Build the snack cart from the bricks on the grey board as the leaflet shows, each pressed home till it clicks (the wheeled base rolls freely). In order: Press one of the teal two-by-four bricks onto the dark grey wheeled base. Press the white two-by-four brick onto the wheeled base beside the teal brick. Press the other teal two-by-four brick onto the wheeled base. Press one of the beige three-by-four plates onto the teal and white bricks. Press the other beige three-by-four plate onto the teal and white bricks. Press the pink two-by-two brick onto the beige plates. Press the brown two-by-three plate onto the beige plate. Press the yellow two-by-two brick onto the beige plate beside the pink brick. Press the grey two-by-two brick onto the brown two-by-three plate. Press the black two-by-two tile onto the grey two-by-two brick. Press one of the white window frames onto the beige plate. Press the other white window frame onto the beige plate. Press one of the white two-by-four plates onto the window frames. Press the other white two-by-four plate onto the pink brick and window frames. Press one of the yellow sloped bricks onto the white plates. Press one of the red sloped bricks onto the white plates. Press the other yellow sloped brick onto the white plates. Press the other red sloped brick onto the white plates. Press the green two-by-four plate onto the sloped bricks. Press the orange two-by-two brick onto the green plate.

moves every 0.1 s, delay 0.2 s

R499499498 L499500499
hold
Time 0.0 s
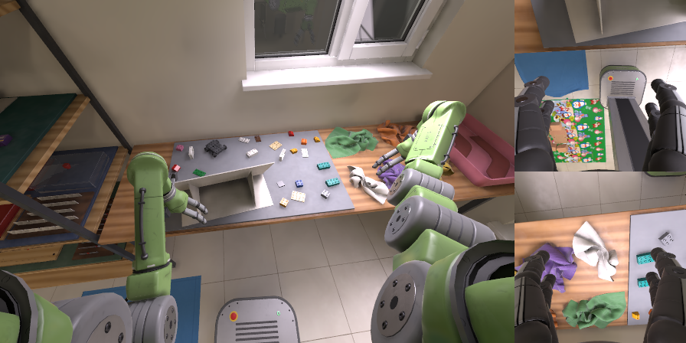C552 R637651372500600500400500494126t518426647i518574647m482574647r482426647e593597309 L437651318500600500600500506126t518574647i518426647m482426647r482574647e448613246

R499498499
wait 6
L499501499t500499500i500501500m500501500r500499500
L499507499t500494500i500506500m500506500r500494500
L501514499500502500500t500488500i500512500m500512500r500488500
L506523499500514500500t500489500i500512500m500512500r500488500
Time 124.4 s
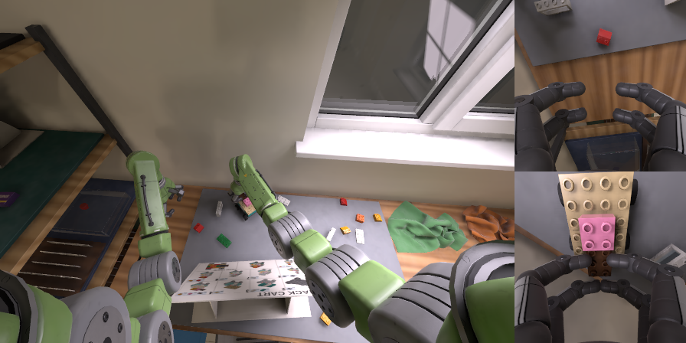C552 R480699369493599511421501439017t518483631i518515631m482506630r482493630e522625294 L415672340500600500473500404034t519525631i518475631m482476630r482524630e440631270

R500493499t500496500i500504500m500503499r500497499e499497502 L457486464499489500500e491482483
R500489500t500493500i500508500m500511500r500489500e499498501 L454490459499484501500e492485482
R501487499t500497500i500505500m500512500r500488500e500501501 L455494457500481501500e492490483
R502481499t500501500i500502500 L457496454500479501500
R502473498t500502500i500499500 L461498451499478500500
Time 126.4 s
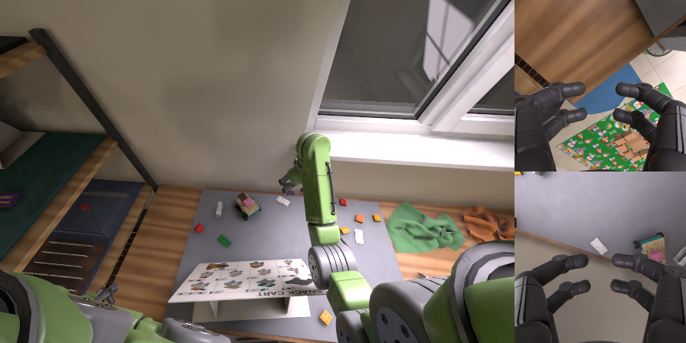C552 R540659354497599511404500472026t518479631i518521631m482520630r482479630e545630277 L384692254500600501570500429034t519525631i518475631m482476630r482524630e459635238

R569500504499515499500
R569500501498516499500
R569500498498516499500
R568499492499516499500
R565499481499516499500
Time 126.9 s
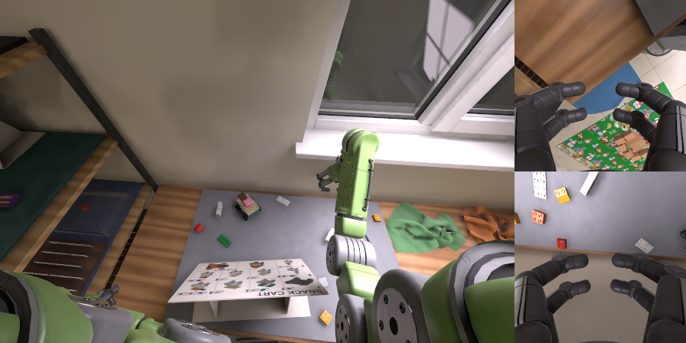C552 R576659356500600508400500500026t518479631i518521631m482520630r482479630e557628281 L384692254500600500570500428034t519525631i518475631m482476630r482524630e459636238

R560499469499516499500
R554499458499517499500
R549500452499517500500
R546500450499516500500
R546500450498516500500
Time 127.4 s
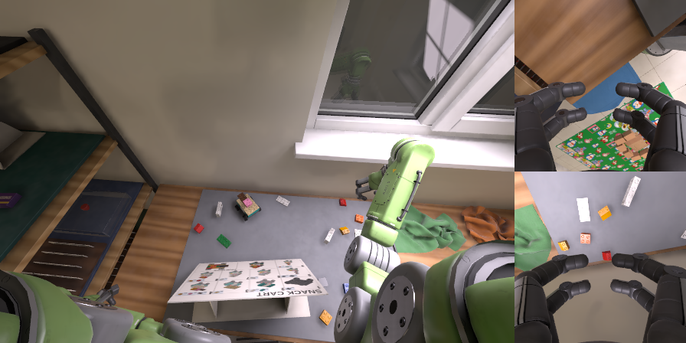C552 R607659342502600506404500529026t518479631i518521631m482520630r482479630e568626279 L384692254500600500570500429034t519525631i518475631m482476630r482524630e459636238

R546499450498516500500
R546499450498515500500
R546500450498515500500
R546500450499515500500
R546499450499514500500
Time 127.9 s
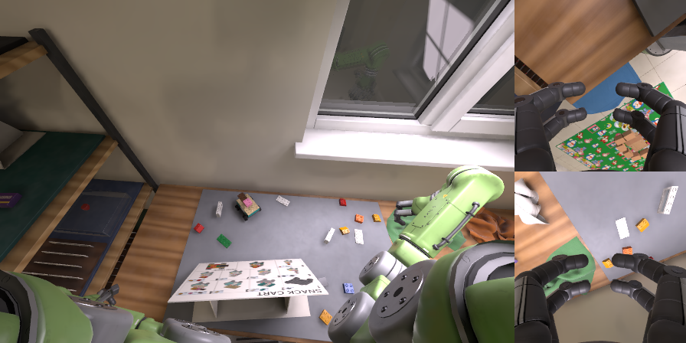C552 R632659316502600503416500555026t518479631i518521631m482520630r482479630e575626269 L384692254500600500570500429034t519525631i518475631m482476630r482524630e459636238

R542500450498513500500
R536500451498513500500
R523503455499511500500
R503506461499509500500
R481510467499508500500
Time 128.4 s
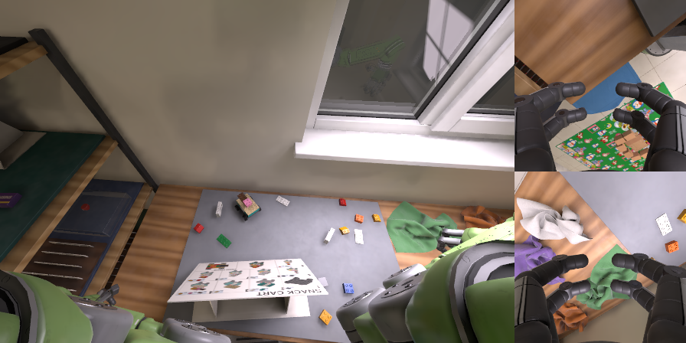C552 R654660290501600501433500574026t518479631i518521631m482520630r482479630e586624263 L384692254500600501570500429034t519525631i518475631m482476630r482524630e459636238

R460512473499509500500
R446514477499510500500
R439516480499510500500
R437517480499509501500
R436518480499508502500
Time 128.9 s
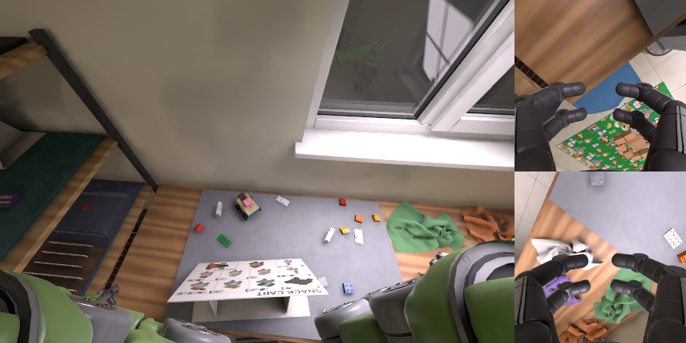C552 R638666275501600500446500584026t518479631i518521631m482520630r482479630e572630254 L384692254500600500570500429034t519525631i518475631m482476630r482524630e459636238

R438522481500506502500
R442528482
R452534485
R467538490
R483536495
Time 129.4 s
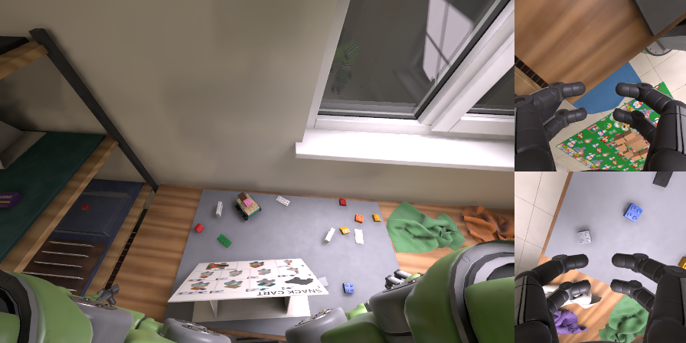C552 R607678265500600500455500589026t518479631i518521631m482520630r482479630e540638244 L384692254500600500570500429034t519525631i518475631m482476630r482524630e459636238

R494527498 L501499500
R499516499
R500506500
hold
R500500500
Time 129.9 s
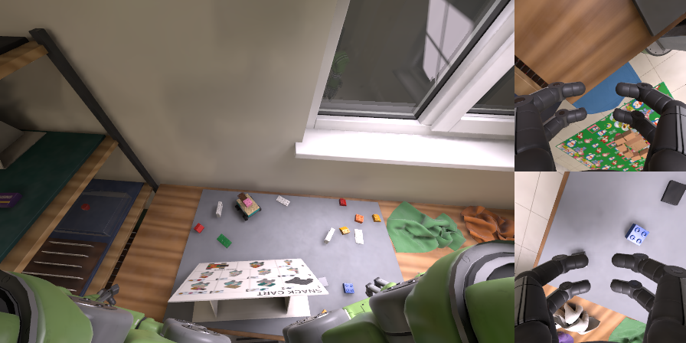C552 R600692262500600500455500589026t518479631i518521631m482520630r482479630e528642240 L384692254500600501570500429034t519525631i518475631m482476630r482524630e459636238

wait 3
R500500500
R499500500
hold
R500500500
hold
